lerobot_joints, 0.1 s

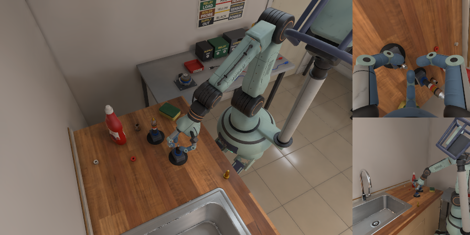R joints -2 -19 128 -11 27 75, 404 -5 100, 54 -6 -84, 36 -89 29, 29, tips 0 -24 133, 17 10 131, -21 11 133. Torso joints 143. Base. Camera 693 372 834, -40 -51 -76, -79 62 0
{"j1.pos": -2.3, "j2.pos": -18.9, "j3.pos": 128.1, "j4.pos": -11.4, "j5.pos": 27.2, "j6.pos": 74.6, "grip.pos": 20, "thumb_x.pos": 0.0, "thumb_y.pos": -23.9, "thumb_z.pos": 132.6, "index_x.pos": 16.9, "index_y.pos": 9.7, "index_z.pos": 130.5, "middle_x.pos": -21.2, "middle_y.pos": 11.0, "middle_z.pos": 133.1, "t1.pos": 143.2, "forward.pos": 0.0, "left.pos": 0.0, "turn_left.pos": 0.0}

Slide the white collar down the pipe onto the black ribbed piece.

{"j1.pos": -2.9, "j2.pos": -18.5, "j3.pos": 121.8, "j4.pos": -10.7, "j5.pos": 33.3, "j6.pos": 74.2, "grip.pos": 22, "thumb_x.pos": 0.0, "thumb_y.pos": -24.1, "thumb_z.pos": 132.6, "index_x.pos": 19.9, "index_y.pos": 11.7, "index_z.pos": 132.5, "middle_x.pos": -20.9, "middle_y.pos": 11.2, "middle_z.pos": 133.0, "t1.pos": 143.3, "forward.pos": -0.1, "left.pos": -0.1, "turn_left.pos": 0.0}
